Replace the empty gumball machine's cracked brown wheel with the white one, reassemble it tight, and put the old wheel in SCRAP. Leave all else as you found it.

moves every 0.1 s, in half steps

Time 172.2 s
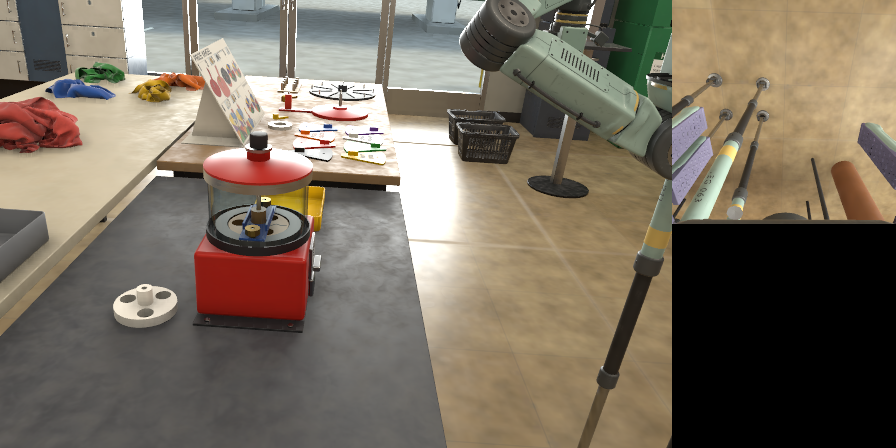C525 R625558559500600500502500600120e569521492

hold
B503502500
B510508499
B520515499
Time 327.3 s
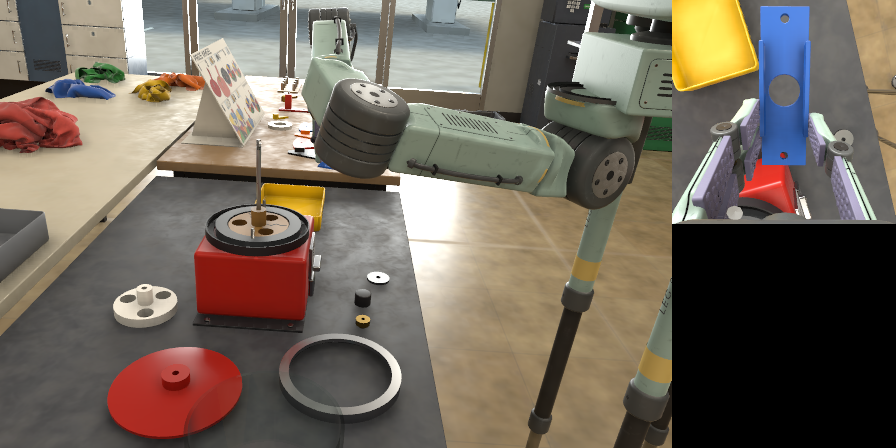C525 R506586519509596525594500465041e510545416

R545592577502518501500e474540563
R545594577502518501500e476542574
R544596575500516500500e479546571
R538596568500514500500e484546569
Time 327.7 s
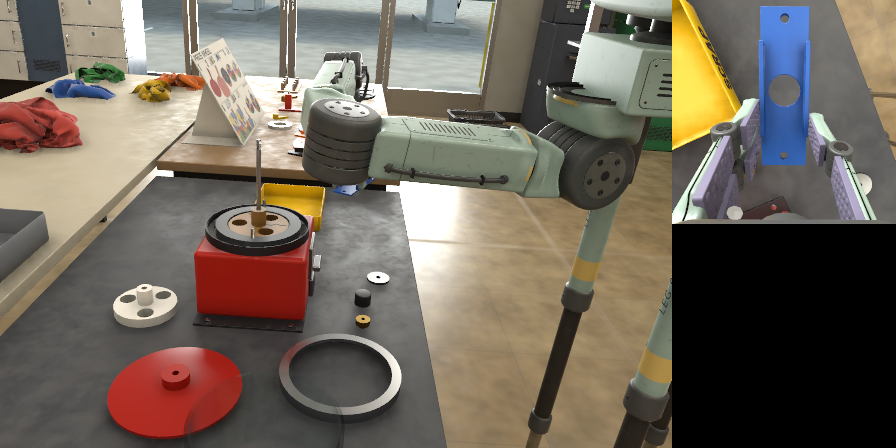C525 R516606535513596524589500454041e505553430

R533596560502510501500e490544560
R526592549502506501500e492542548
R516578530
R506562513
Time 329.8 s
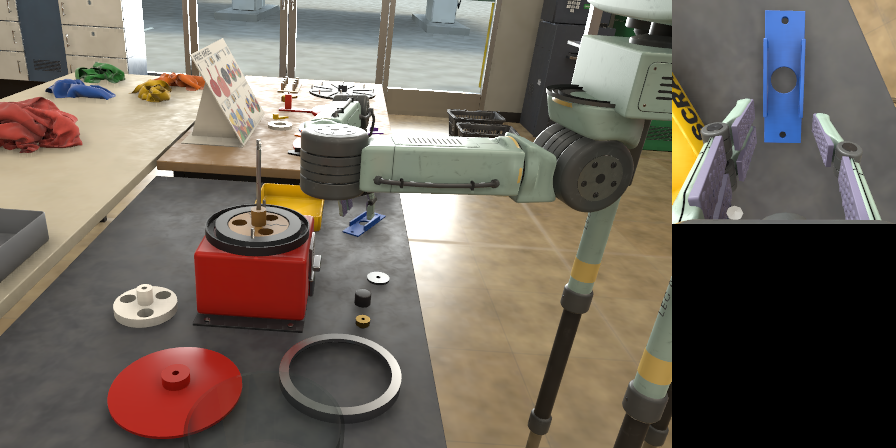C525 R521625543514596524586500450051e504561437

R468414438505458498500e515454418
R464422432508442497500
R465434435508430497500
R466446438510424497500
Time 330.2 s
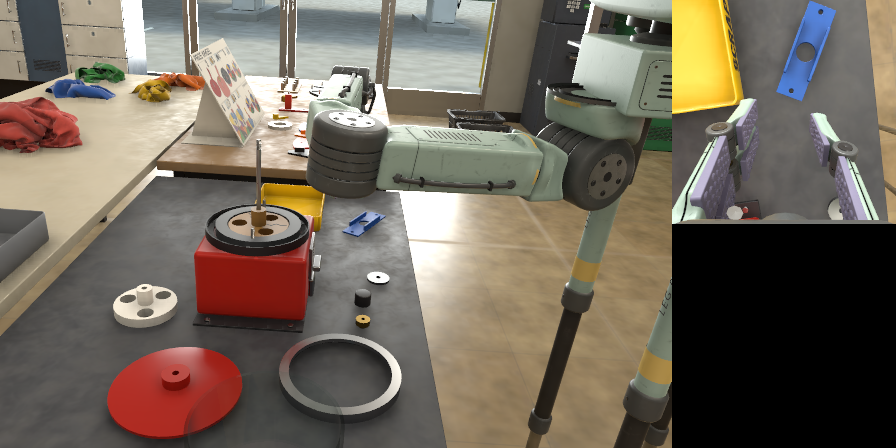C525 R513606529504594533599500488046e508553419

R466450438509424499500e534460423
R466452438508426501500e537452433
R465450435509424504500e540452436
R465452435509422504500e540452447
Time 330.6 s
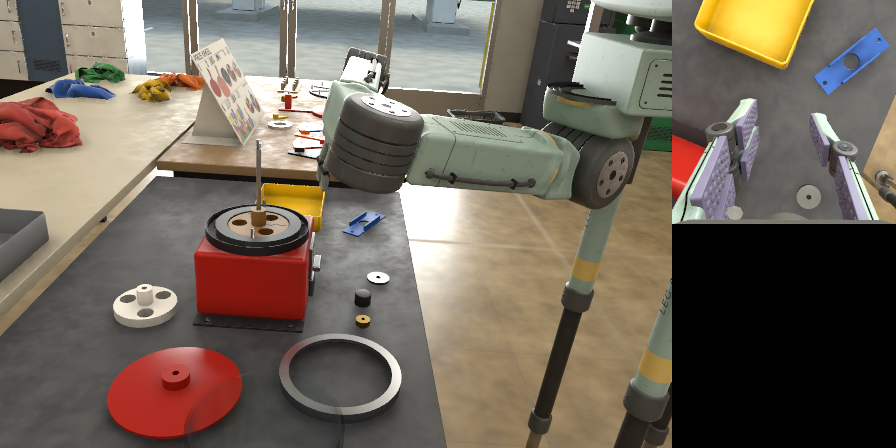C525 R506596516484592536591500541046e515544404

R464452432509422505500e541448456
R464456432506424507500e536448467
R465462431506424507500e535448475
R463466428505424508500e530454484
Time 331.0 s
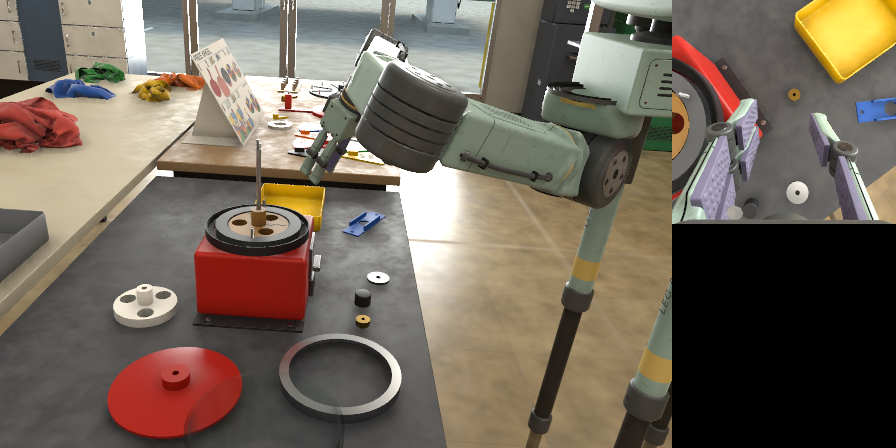C525 R499586502462589526556500583046e523534396

R461468423503422508500e515482489
R459476418503424510500e509494493
R455488412501426509500e514486491
R452504413499440508500e518486486
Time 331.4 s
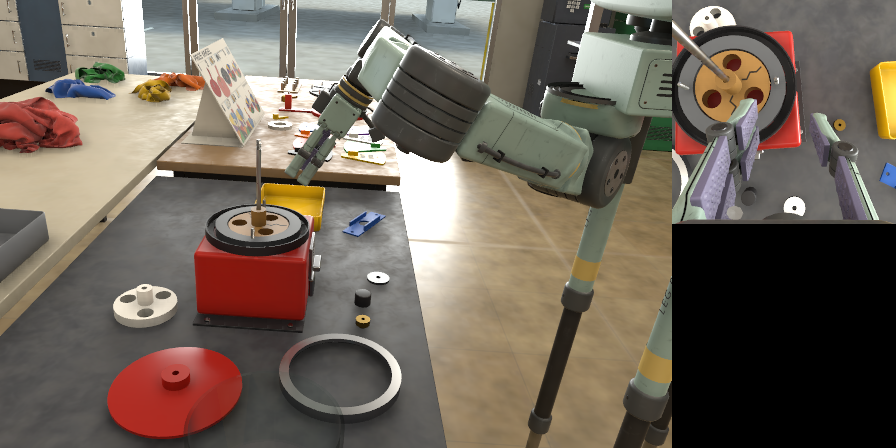C525 R490581485448585503505500600046e527530393

R450518423498456506500e516496480
R453534443499474504500e509510482
R457544466499488502500e501520487
R467544485e493526495
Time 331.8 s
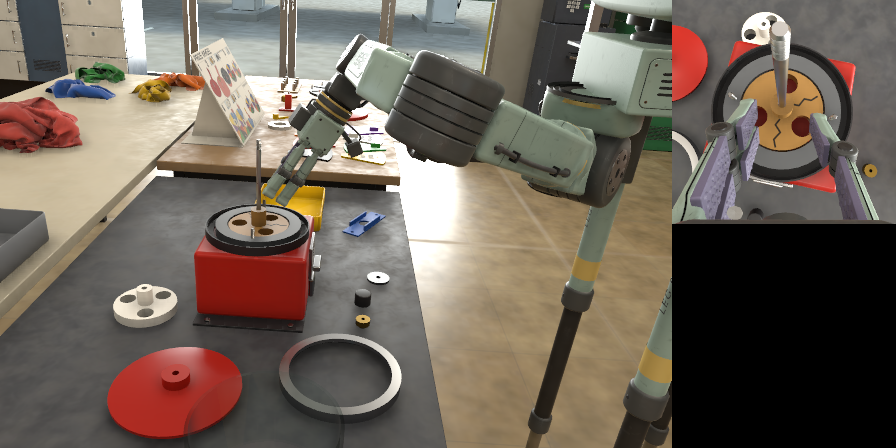C525 R480587473446584491483500599046e529532389

R473542492e492524499
R480532497e493516502
R484524498e495510502
R489516500500500500500
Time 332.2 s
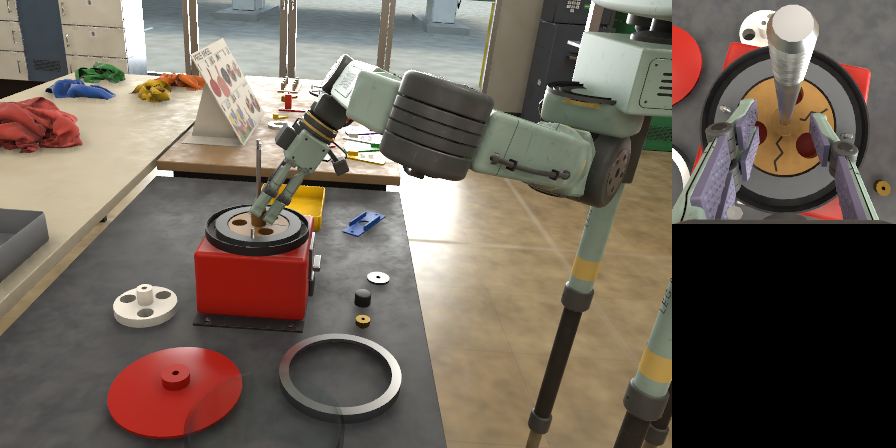C525 R476594471446584491483500599046e528535389

R492512499500500500460
R496508499500500500460
R498504499500500500460
R500502500500500500460
